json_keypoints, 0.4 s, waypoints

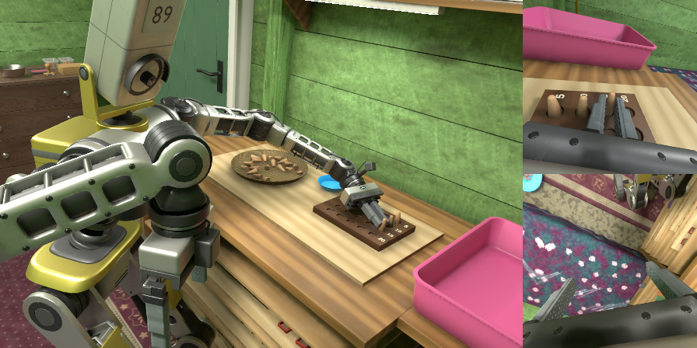R 318 -346 254, 0 0 -100, 0 100 0, 110. L 621 289 56, 61 -72 -33, -77 -64 -1, 15. Base. Camera 487 -716 636, -18 88 -43, 97 23 6
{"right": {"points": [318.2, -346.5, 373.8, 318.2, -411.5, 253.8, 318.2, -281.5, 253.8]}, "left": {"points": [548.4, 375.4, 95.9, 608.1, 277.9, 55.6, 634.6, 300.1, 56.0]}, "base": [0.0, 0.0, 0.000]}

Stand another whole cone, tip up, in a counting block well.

{"right": {"points": [318.1, -346.5, 373.8, 318.1, -411.5, 253.8, 318.1, -281.5, 253.8]}, "left": {"points": [548.2, 375.4, 90.5, 602.4, 273.3, 49.7, 640.3, 305.2, 50.3]}}
